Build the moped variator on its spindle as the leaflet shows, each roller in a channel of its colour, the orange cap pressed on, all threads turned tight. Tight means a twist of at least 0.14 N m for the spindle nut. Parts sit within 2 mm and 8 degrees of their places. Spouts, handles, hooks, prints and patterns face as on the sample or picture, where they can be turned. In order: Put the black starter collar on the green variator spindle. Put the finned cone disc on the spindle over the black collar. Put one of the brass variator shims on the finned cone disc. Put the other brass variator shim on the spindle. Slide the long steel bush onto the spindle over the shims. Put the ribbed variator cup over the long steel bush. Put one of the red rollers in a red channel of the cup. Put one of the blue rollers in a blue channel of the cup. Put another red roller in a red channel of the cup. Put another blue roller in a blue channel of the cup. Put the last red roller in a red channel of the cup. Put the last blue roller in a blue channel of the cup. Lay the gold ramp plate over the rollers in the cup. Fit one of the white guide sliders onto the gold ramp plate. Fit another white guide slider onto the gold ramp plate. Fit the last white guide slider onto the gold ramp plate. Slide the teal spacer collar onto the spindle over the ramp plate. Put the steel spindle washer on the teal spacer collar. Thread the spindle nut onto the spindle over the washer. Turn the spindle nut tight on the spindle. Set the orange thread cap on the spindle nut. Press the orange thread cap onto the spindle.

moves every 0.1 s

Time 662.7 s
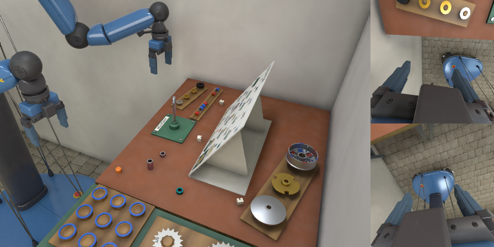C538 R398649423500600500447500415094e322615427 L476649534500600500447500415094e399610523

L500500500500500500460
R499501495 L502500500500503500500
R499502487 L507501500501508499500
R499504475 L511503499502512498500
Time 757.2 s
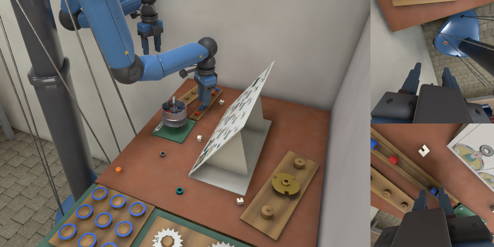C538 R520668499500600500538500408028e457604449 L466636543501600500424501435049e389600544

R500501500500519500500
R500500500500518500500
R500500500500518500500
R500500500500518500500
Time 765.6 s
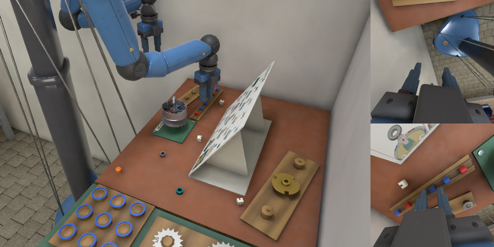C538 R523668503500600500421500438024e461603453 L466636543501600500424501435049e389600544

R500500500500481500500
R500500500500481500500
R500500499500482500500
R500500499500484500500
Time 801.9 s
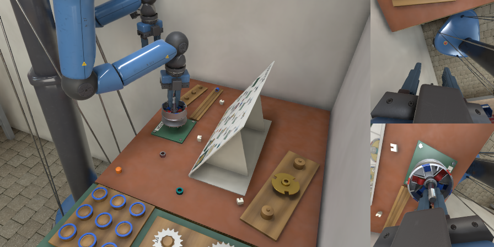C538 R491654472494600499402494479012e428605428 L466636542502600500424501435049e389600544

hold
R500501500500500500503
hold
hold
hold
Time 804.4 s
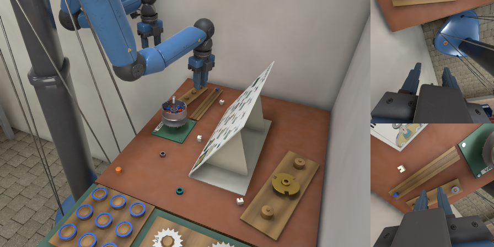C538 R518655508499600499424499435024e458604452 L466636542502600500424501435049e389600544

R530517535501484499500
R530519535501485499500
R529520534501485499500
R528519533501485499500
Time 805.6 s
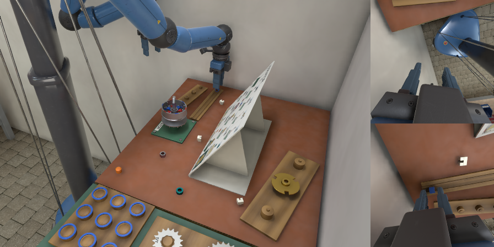C538 R537668530500600500452500412024e482587476 L466636542502600500424501435049e389600544

R500502500
R500505500
R500507500
R500508500
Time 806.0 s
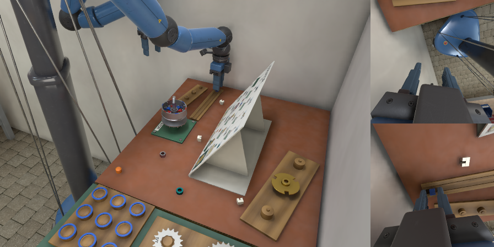C538 R538670530500600500452500413024e483587477 L466636543502600500424501435049e389600544

R499506500
R500502500
hold
R500500500500500500497
hold
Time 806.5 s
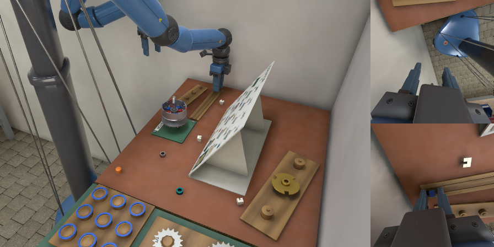C538 R537672530500600500452500413024e483586478 L466636543501600500424501435049e389600544

hold
R500499500500500500497
hold
R500500500500500500497
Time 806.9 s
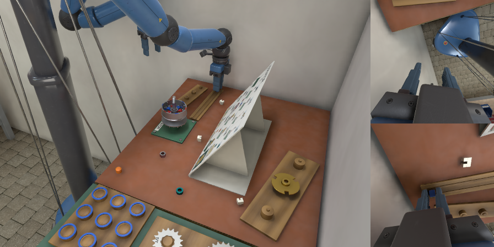C538 R538672530500600500452500413018e483586478 L466636543501600500424501435049e389600544

hold
R500500500500500500497
hold
R500500500500500500497
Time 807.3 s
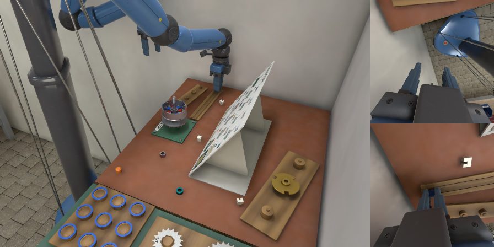C538 R538672530500600500452500413012e484586478 L466636543502600500424501435049e389600544

hold
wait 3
R500492499
R499484497500501500500
R494479488500504500500
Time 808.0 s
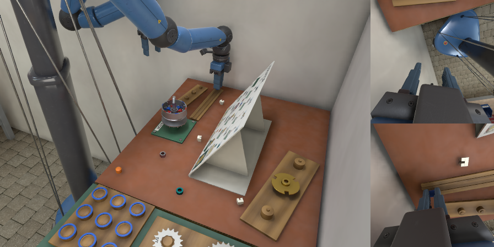C538 R538668530500600500451500413012e482588476 L466636543501600500424501435049e389600544

R488477476500507500500
R483479465500510501497
R480483457499513501500
R479486455499514501500
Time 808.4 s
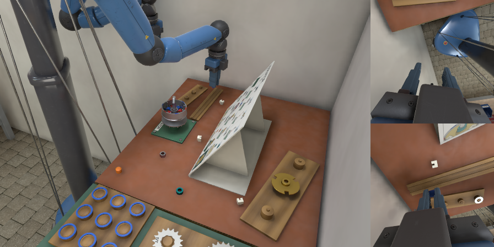C538 R531659516500600500439500421012e471598463 L466636543501600500424501435049e389600544

R479486455499513501500
R479486455499513501500
R479486455499514501500
R478486455499514500500
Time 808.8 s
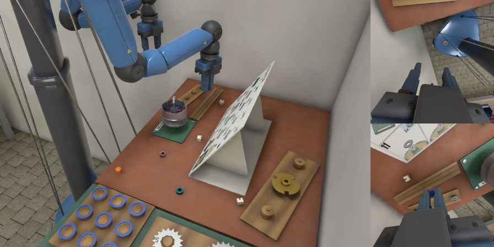C538 R521653496499600500424499435012e458604449 L466636543501600500424501435049e389600544

R478485454499514500500
R479485454499513501500
R479486455499513501500
R478488456500514500500
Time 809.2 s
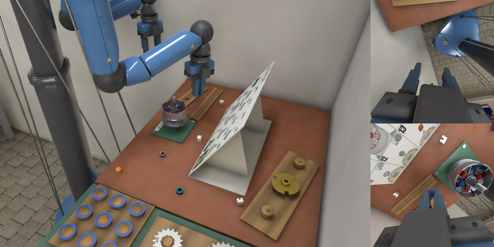C538 R512646477499600500412499452012e445606439 L466636542502600500424501435049e389600544

R475490457500515500500
R470496462499515501500
R467502469498514502500
R473506480498511501500
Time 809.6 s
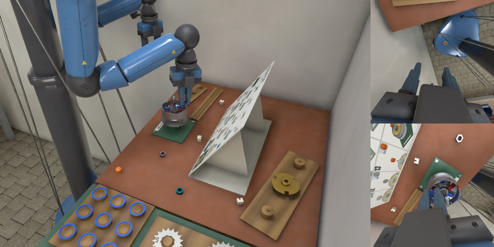C538 R499644460497600500404498472012e428605432 L466636542501600500424501435049e389600544

R482508492499507500500
R491506498
hold
hold
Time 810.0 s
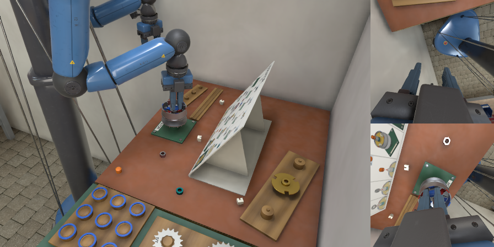C538 R494646458498600500402498479012e422604430 L466636543502600500424501435049e389600544

hold
R499504504499499502500
R498508508
R499509508500498502500
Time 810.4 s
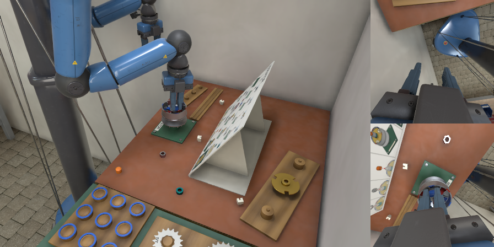C538 R494648460496600499403496478012e424604430 L466636542502600500424501435049e389600544

R500509506
R500508503
R499506501
R499504499
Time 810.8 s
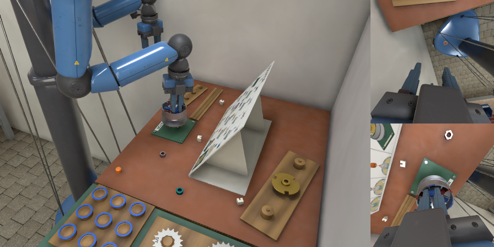C538 R494652461494600499403494476012e424604429 L466636543501600500424501435049e389600544

R499502499500501500500
R499501499500502500500
R499501500500503500500
R499501500500503500500
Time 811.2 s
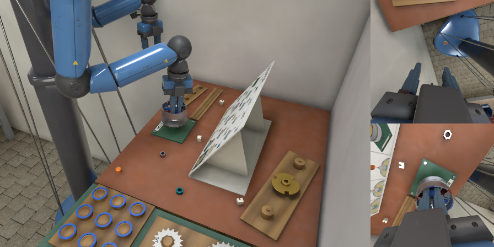C538 R493652461494600499402494479012e424604429 L466636542502600500424501435049e389600544

R499501500500503500500
R499501499500503500500
R499501499500503500500
R500503500
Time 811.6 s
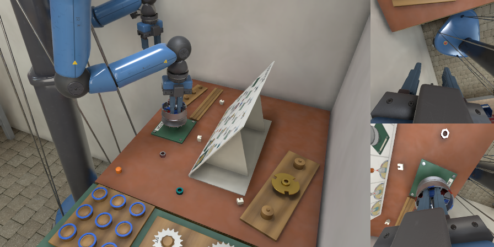C538 R493653461494600499402494484012e423604429 L466636543502600500424501435049e389600544

R500504500
R500504500
hold
hold
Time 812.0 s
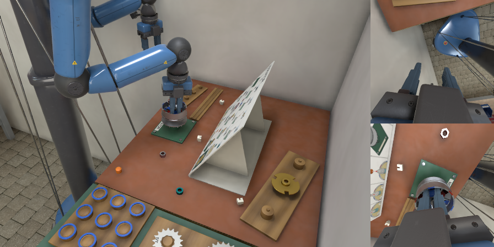C538 R493654461495600499401495484012e423604429 L466636542502600500424501435049e389600544

R500501500500500500503
hold
hold
hold
hold
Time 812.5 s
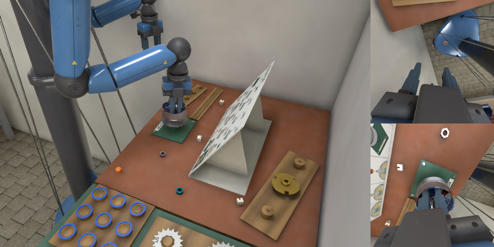C538 R493654461495600499401495484014e423604429 L466636543502600500424501435049e389600544

R500500500
R500500500500500501496
hold
hold
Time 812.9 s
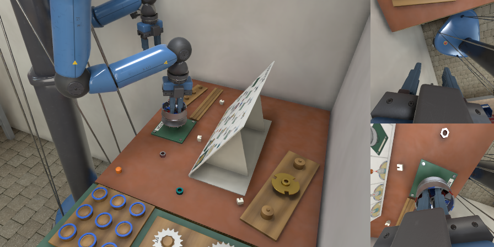C538 R493654461494600500401494484014e424604429 L466636543501600500424501435049e389600544

hold
hold
hold
R500497500
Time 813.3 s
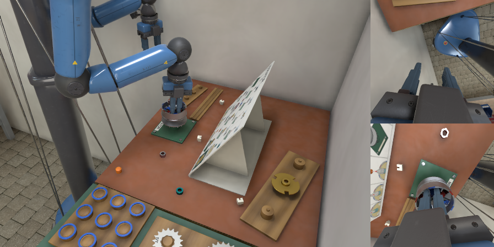C538 R493654461494600499401494484010e424604429 L466636542502600500424501435049e389600544

R500493500
R500488499
R501484497500500499503
R502484494500500498532
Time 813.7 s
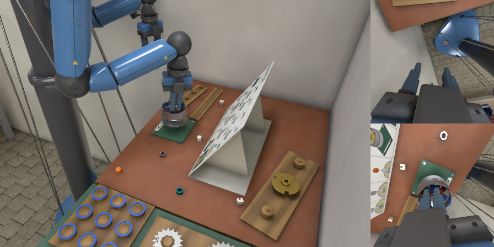C538 R493648460495600500401495484010e424604430 L466636543501600500424501435049e389600544

R501486491500500497500
R501490492
hold
hold
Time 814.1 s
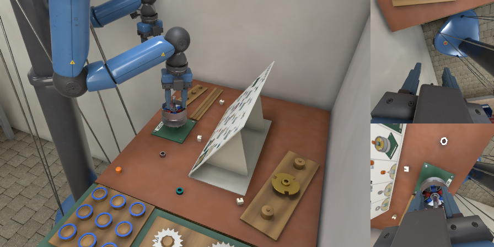C538 R494645457497600500401497484042e422604430 L466636542502600500424501435049e389600544

hold
hold
hold
R505494497500499499500
R513488493501497498500
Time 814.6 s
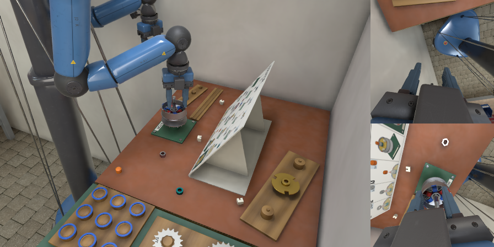C538 R495643456498600500402498483042e423604430 L466636542502600500424501435049e389600544

R524481487502495493500
R533474483502494489500
R537470480501493487500
R539468479500492487500
